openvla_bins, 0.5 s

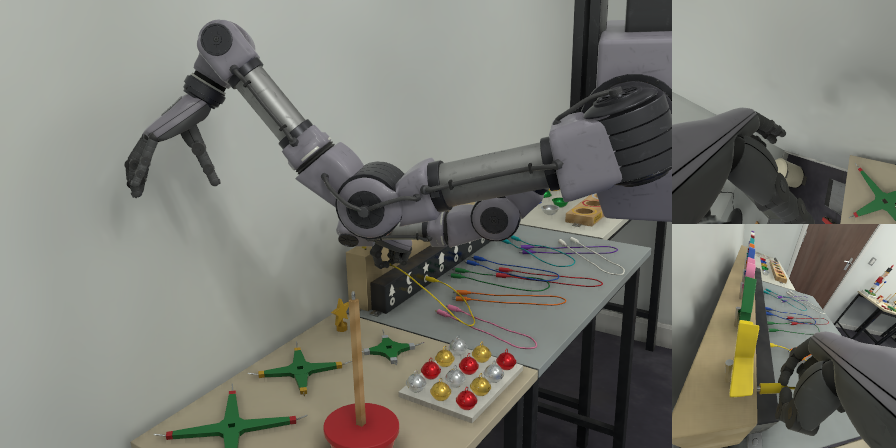R 127 103 1748, -5 86 52, 92 -16 35, 0, tips 14 39 108, 21 53 110, 5 45 63, -12 43 55, -28 40 51. L -249 -64 1141, 9 97 24, 98 -13 15, 96, tips 15 12 123, 26 -105 124, 5 -106 125, -16 -106 122, -40 -102 103. Base. Camera 806, -6 -94 -34

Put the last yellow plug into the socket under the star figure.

114 122 137 128 128 128 1 128 132 126 127 125 125 128 128 128 128 128 128 128 128 128 128 128 128 128 128 128 255 128 128 128 128 128 128 128 128 128 128 128 128 128 128 128 128 128 128
